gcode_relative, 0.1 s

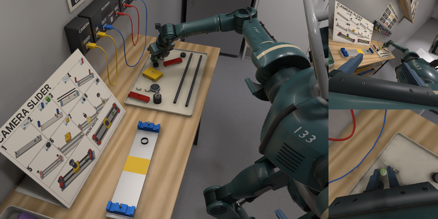R 358 -695 28, 22 -46 -86, -90 -44 1, 24. L 308 243 307, 19 -97 -13, -88 -22 42, 110. Base. Camera 482 395 792, -11 -69 -71, -99 15 0

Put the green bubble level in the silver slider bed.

T1 G91 G1 X0.0 Y0.0 Z0.0 A0.0 B0.0 C0.0 S0.2
